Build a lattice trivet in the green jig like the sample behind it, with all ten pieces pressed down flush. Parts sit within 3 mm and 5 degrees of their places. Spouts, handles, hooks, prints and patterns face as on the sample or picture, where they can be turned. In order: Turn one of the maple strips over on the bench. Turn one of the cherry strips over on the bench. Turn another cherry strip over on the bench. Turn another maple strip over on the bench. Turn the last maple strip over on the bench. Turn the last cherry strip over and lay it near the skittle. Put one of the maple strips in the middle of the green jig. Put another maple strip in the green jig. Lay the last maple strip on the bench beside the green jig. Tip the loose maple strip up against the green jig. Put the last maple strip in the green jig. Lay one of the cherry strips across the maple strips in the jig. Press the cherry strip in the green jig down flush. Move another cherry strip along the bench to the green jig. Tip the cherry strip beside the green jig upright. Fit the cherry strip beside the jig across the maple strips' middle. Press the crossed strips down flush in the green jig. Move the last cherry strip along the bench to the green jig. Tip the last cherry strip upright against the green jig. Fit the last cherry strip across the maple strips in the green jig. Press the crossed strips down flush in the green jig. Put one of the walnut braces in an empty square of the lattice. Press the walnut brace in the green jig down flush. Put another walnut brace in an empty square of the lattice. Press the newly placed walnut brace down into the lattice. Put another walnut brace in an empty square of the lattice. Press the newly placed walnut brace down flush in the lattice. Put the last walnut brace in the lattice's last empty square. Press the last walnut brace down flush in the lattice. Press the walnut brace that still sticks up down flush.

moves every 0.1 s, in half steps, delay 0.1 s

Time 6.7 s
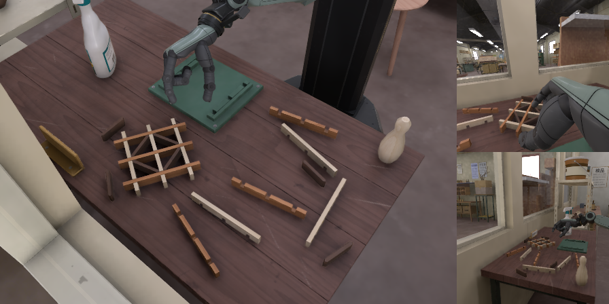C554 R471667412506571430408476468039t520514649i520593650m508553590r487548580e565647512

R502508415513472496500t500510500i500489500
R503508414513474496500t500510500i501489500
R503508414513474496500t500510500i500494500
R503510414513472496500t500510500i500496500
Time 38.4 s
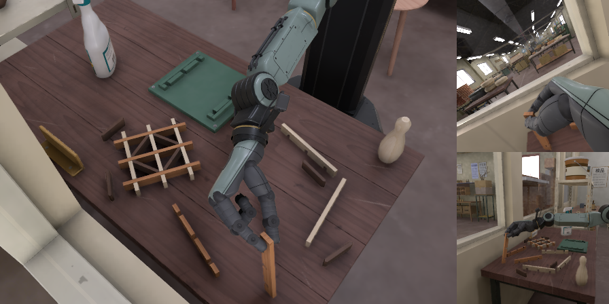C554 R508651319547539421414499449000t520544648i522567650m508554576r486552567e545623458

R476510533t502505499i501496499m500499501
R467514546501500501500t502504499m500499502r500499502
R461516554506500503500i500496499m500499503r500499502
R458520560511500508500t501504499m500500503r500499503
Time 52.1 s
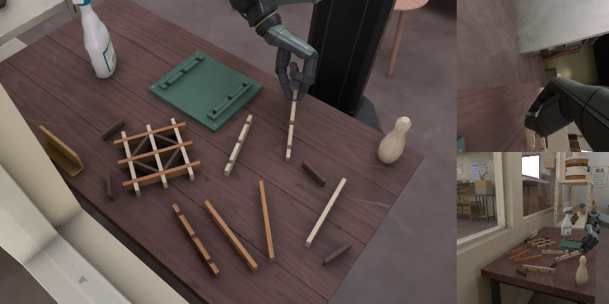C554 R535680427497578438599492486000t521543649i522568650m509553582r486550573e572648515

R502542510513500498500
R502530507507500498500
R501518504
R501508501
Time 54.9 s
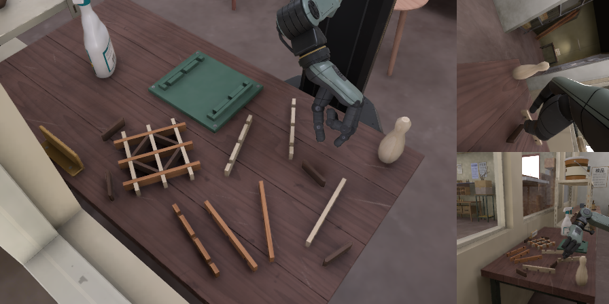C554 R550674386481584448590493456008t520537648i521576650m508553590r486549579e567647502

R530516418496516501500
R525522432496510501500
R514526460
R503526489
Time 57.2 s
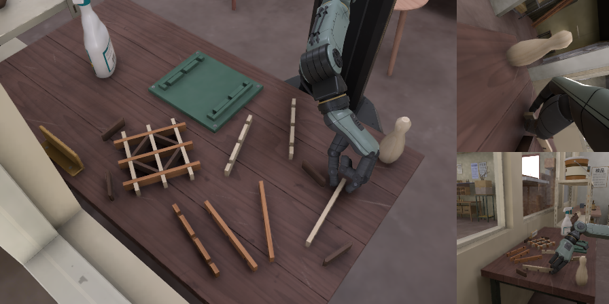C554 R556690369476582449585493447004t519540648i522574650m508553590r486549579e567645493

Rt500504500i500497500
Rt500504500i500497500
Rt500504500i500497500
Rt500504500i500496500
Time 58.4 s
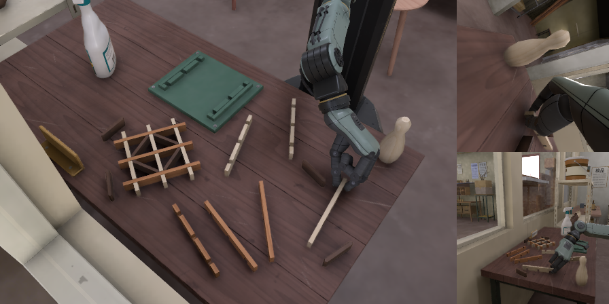C554 R556689369475584451583492445000t519545648i522569649m508553583r486549574e567645493

R499462496513524490500r500501497
R498456493515528487500
R498456490517530486500
R496460487517530486500
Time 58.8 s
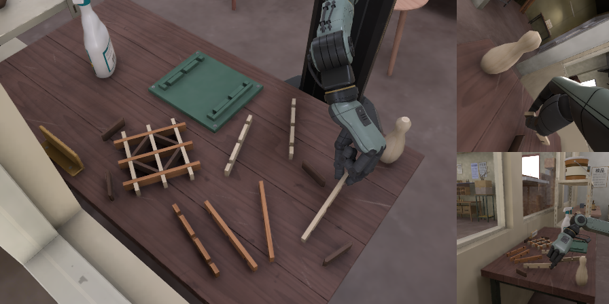C554 R556681368475590465571492430000t519545648i522569649m508553580r486550571e567644489

R493460485514530486500
R491462483513530484500
R491462483511530483500
R488464480510530481500
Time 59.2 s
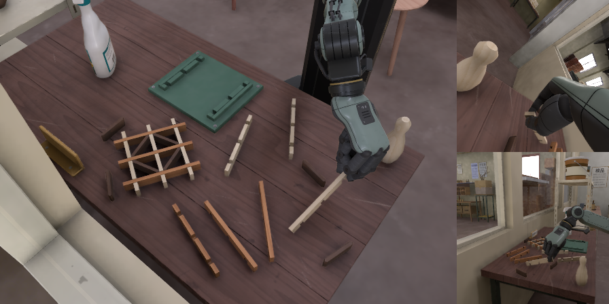C554 R555672366480596480552493415000t519545648i522569649m508553580r486550571e566641482

R487466479510530481500
R486468478510530481500
R484472476508528480500
R483474475505528480500
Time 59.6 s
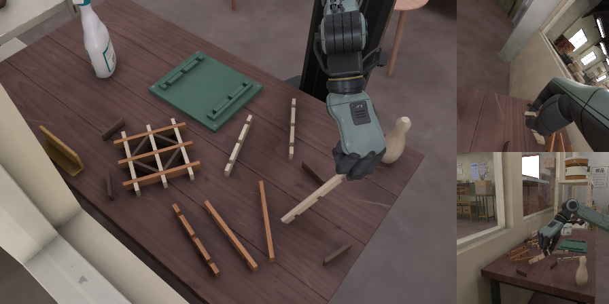C554 R552665361491599491530494405000t519545648i522569649m508553580r486550571e564638474

R483474475504530482500
R483474475503530480500
R481474473501530479500
R481476473501530479500
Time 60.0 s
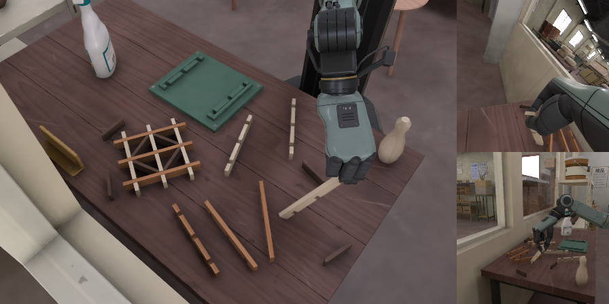C554 R549660356505600495506495400000t519545648i522569649m508553580r486550571e561634467

R483478472500530480500
R481480473498530479500
R480480472497530480500t501505499i500496499r500501500
R480482472496530482500
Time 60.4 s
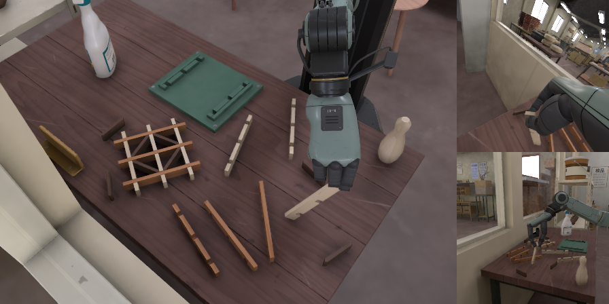C554 R546655349521598492482496402000t519545648i522569649m508553580r486550571e558630462

R481482473494530480500t501504499
R481484473493530479500
R481486473491530480500t501505499
R481486473490530482500t501504499
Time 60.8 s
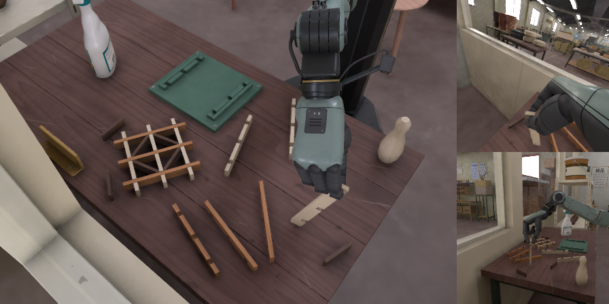C554 R542651343533593482459496409000t519545648i522569650m508553580r486551571e556628460

R483488475490530482500t501505499
R484490476488530483500t501504499m500501499r500500499
R484490476487530485500t501505498
R486492478487530485500t501504498
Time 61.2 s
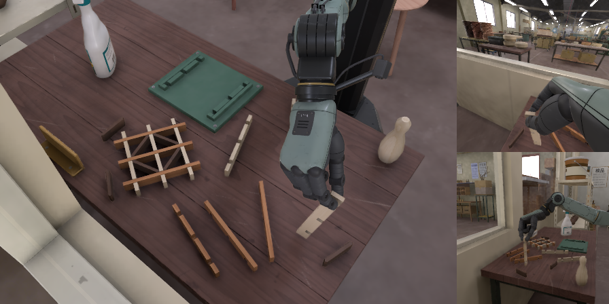C554 R538648336539585466439497421000t519545649i522570650m508553579r486551570e556628460

R487494479487530485500
R486496480486530486500t501504499
R487498482483530486500
R490500482481530488500
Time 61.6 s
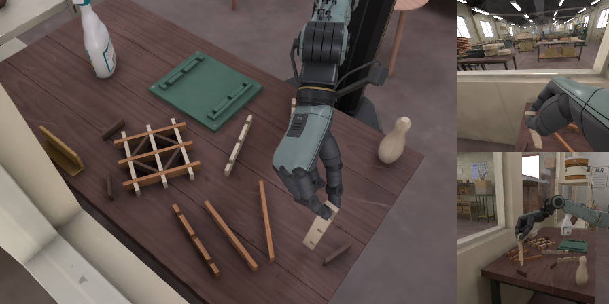C554 R535646331539576449422498437000t519545648i522569650m508554579r486551570e557629461

R491502483483530489500t501505499i501496499
R493506485483530489500
R494508486481530490500t501504499
R494510489480530492500
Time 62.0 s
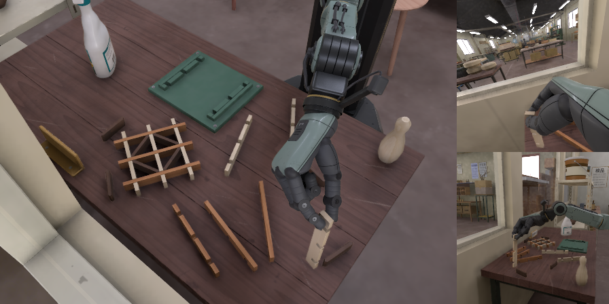C554 R533647326532565431410498457000t519546648i522570650m508554579r486551570e560631463

R496510490479530493500t501506498i500494498m500500499
R497512492480530495500t501507498i501493498m500500498r500501499
R500514494480530495500t501509497i501491497r500501498
R500514497480528495500t501507498i501492498m500500498
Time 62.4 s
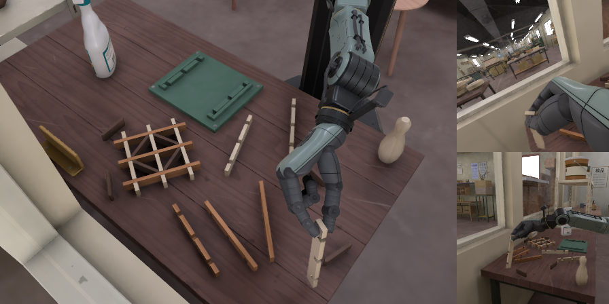C554 R531649323518552416402498478000t519546648i522569650m508554578r486551569e565632464

R501514499482526496500t501509497i501491497
R501510499486522497500t501506498i501493498
R501506499490516499500t502505498i501495498m500500499
R501504499494508500500t501504499i500497499m500500501r500500501
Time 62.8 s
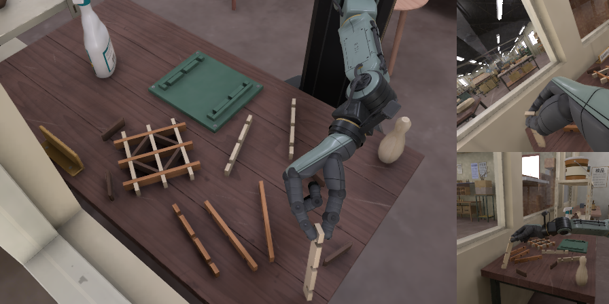C554 R531651323504541409400499496000t519546648i522569650m508554576r486552568e568632464

Rr500499501
Rt501504499m500499502r500499502
hold
Rm500500502
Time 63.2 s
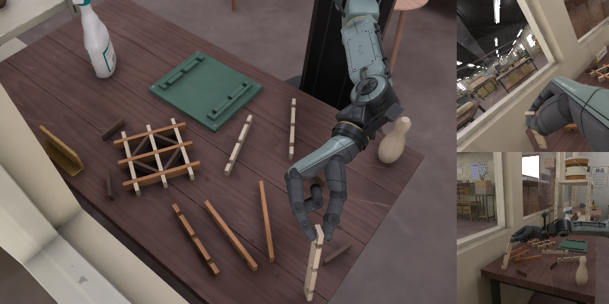C554 R531651322502539408400499498000t519545648i521570650m508553578r486551569e569632463

R499500504t501502499i501497499m500500502r500500501
R499502513m500500503r500499502
R497506525
R496508535m500500502r500499502
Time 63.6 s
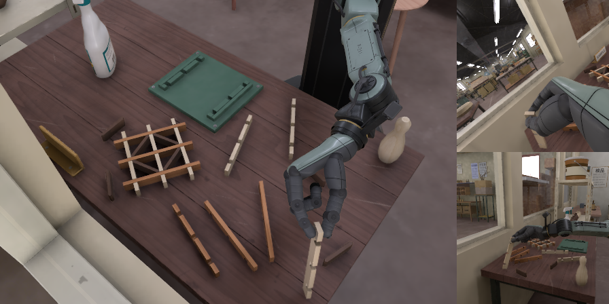C554 R531652324502539408400499498000t519545648i522569650m508553580r486550571e569633464

R495510551
R494514564503500500500
R494518569513500501500
R494522572523500503500
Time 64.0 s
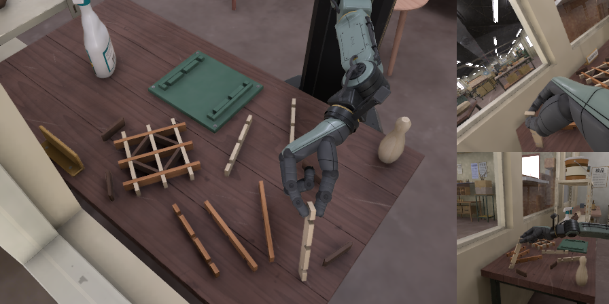C554 R530655337502542409400499498000t519545648i522569650m508553582r486549572e570638475

R494528569527500501500
R494536564528500502500
R492542560528500502500
R494550555528500502500
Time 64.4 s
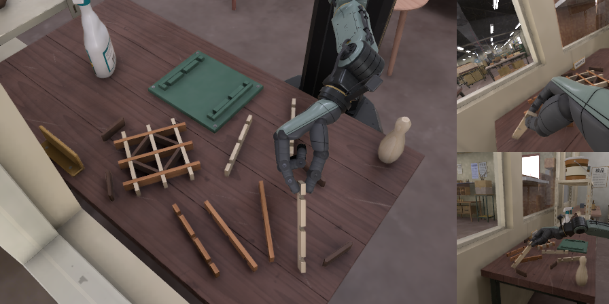C554 R528662352501559419400498497000t519545648i522569650m508553582r486549572e570643485

R496556550528500502500
R498560542528500502500
R498562534528500502500
R497564525527500504500
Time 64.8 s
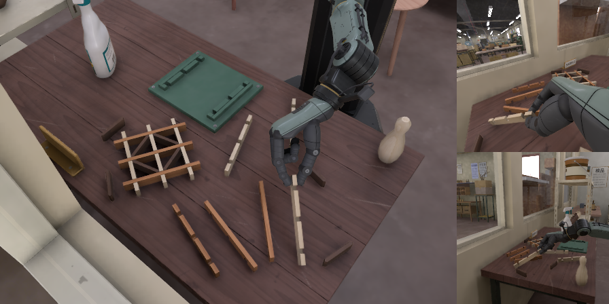C554 R527676363499575434400496497000t519545648i522569650m508553582r486549572e571644490

R499558518520500503500
R499550513516500501500
R500534508
R500520506
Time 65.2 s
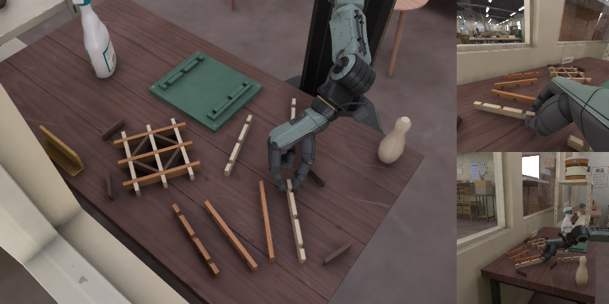C554 R527688367498583445400495496000t520545648i522569650m508553582r486549572e570644489

R500510503
hold
hold
Rt500502500i500499500
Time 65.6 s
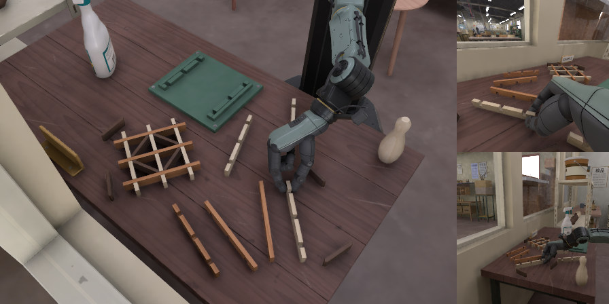C554 R527690368498583445400495496000t520545648i522569650m508553582r486549572e571644489

R500500500t500501500
Rt500499500i500501500
hold
Rt500498500i500501500
R500498500t500498500i500501500
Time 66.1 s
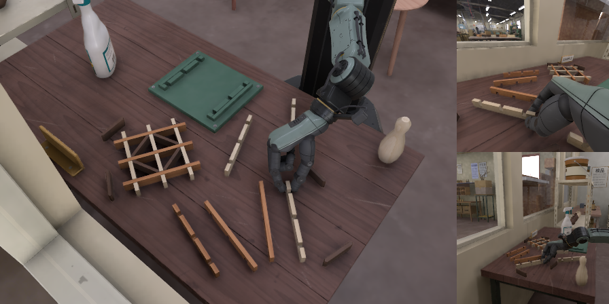C554 R527690368498583445400495496000t520544648i522571650m508553582r486549572e571644489

R500486500t500495500i500504500
R497470500t500494500i499504500m500500501r500500501
R484448496500498500500t500494500m500500503r500499504
R466434492500496500500i499502500r500499505
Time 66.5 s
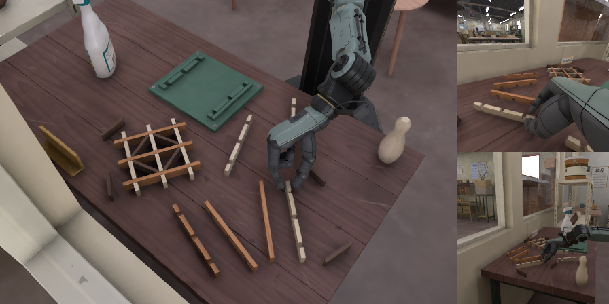C554 R526685368498583445400495496006t520539648i522574650m508553582r486549573e570644490

R433444485500486500500m500500503r500499505
R405466480500478500500m500500503
R392482476500476500500r500500502
R389492476500474500500m500500503
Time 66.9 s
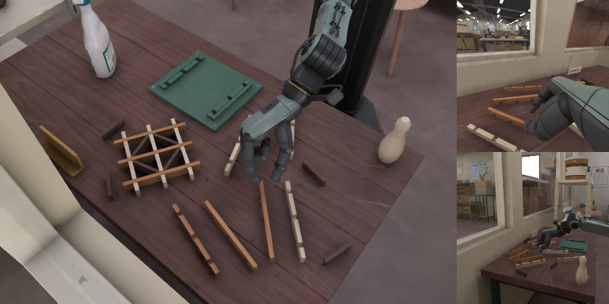C554 R510675364505584445401495484009t520537648i521576650m508553586r486548578e565643486

R388498477497474500500
R388500477497476500500m499500502r500500501
R391504477497476500500
R394506477497476500500m500500501
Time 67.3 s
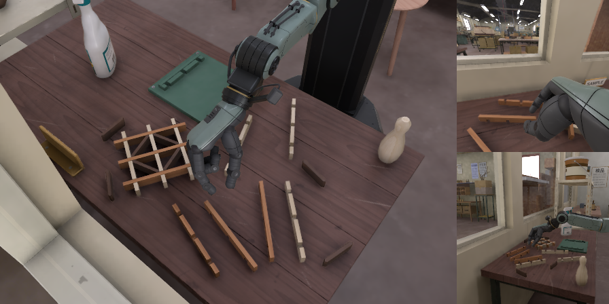C554 R487674359516583447406496465009t520536648i521576650m508553589r486548580e551637478

R406510481499482501500
R422514485499488501500
R442520488500490500500
R467526493
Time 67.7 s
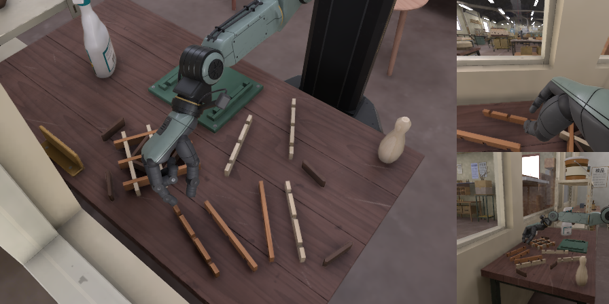C554 R468677355523583449412495452009t520536648i521576650m508553589r486548580e535626469

R489526500
R499516501
hold
hold
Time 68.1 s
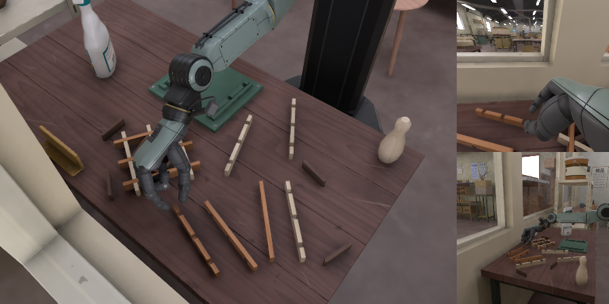C554 R465681354524583449413495451009t520536648i521576650m508553589r486548580e530622466

hold
R500508500
R500516500
R500528500
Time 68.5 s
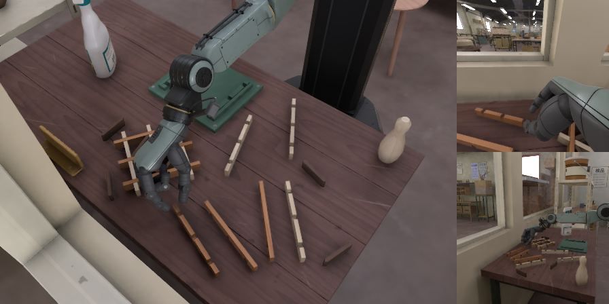C554 R465682354524583449413495451009t520536648i521576650m508553589r486548580e530622466

R500536500
R500532500
R500520500
R500510500
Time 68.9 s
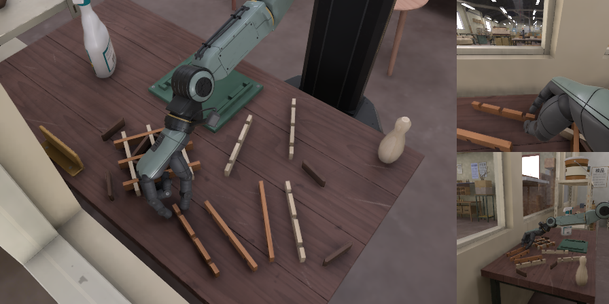C554 R465689354524583449413496451009t520536648i521576650m508553589r486548580e529620464

hold
Rt499499501
hold
Ri500499500
Rt499503500i500496500
R503504500t499505500
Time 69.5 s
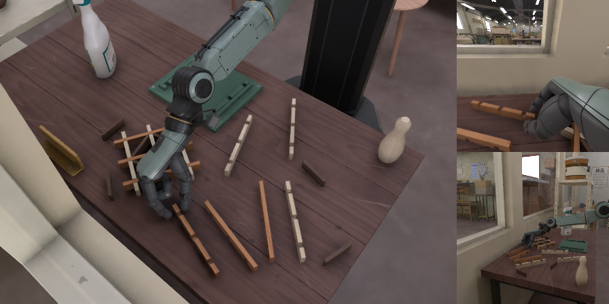C554 R465690354524583449413495452008t520537649i521576650m508553589r486548580e529619463

Ri500496500
R500504500t499505500i500496500
Rt499505499i500496500
Rt499506499i501495500
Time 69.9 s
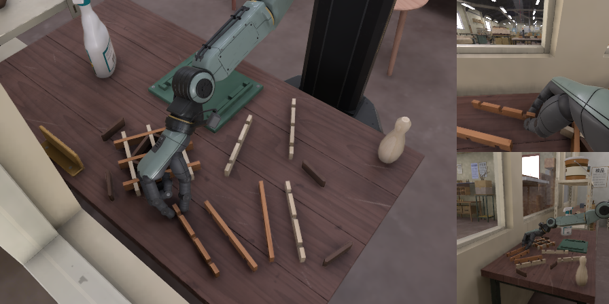C554 R465690354524583449413496451002t520541649i521570650m508553589r486548580e529619463

Rt499505500i501495500
Rt499500500i500499500
Rt499505498i500495498m500500499r500500499
Rt499509496i501491496m500499496r500500496
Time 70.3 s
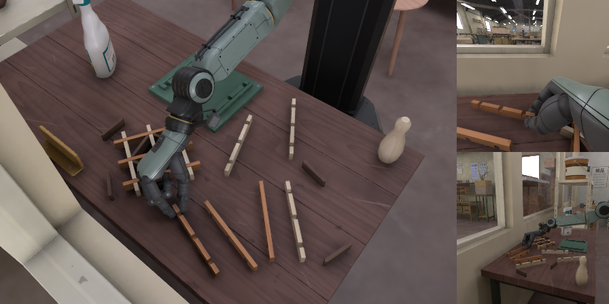C554 R465690354524583449413495452000t521543649i522568651m508553589r486548580e529619463

Rt500512496i502489496
Rm500500496r500500496
R500500500m500500496r500500497
R499492499503496503500m500500496r500500497
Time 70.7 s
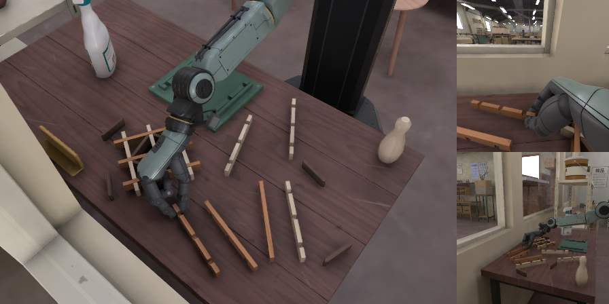C554 R465690354524583449413495451000t521544648i522567650m508552585r486548575e529619463

R500480497504490504500t499509497i501491497m500500496r500501497
R499464496510482507500t500505498i501495498m500500496r500501497
R500454497513474510500t500504499i501496499r500501497
R499446496514470511500t500505499i501495499m500501498r500501498
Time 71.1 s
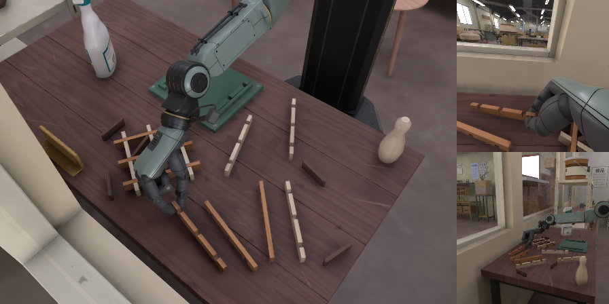C554 R465685354525586456418495443000t520544648i522567650m508552580r486549572e528618463

R500448497516470513500r500501498
R501448496514468514500r500501499
R506452497514468514500i500495498
R511452497513468515500
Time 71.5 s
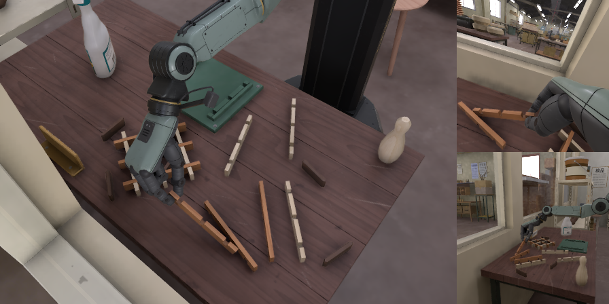C554 R465674354524593472435494424000t520544649i522568650m508553578r486550569e524614460

R518458498513468515500
R527460501510470515500r500500501
R535462501509470517500t501506498i501494498
R544468504509468517500i501495498
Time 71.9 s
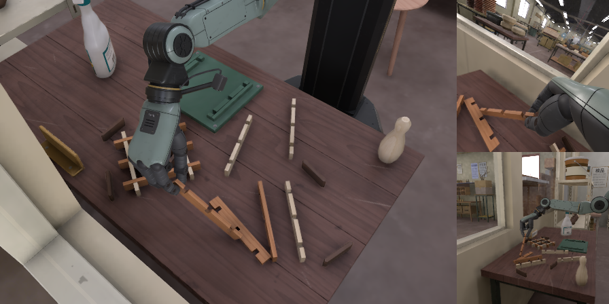C554 R470665355516598486455494411000t520544649i522567650m508553578r486551570e524612458

R547468504509468517500t501507498i501494498r500500499
R555472506507468518500t501508498i501493498m500500499r500501498
R560474508504470518500t501509497i501491497m500500498
R565476508504470518500t501510497i502490497
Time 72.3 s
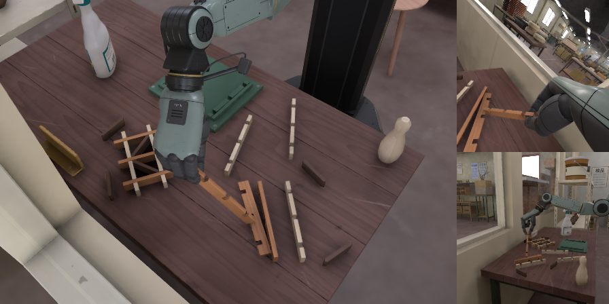C554 R480658356504600493479494402000t521544648i522567650m508553578r486551569e529616458

R569476509504468518500t501511496i502489496r500500499
R574478510502468518500
R575480512500468520500m500501499
R578482512499468518500t501511497
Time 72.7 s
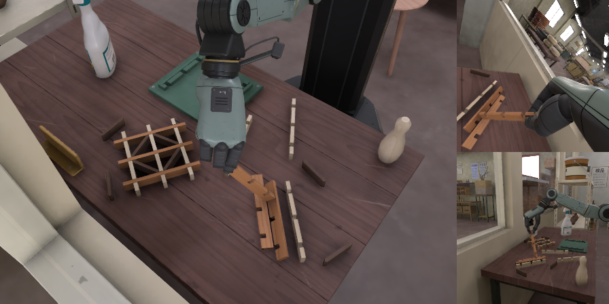C554 R495652358490599494503494400000t520544648i522567650m508553577r486551568e538622461

R579482510499470518500
R579482513497470517500
R581482515497470517500
R581484515495468517500
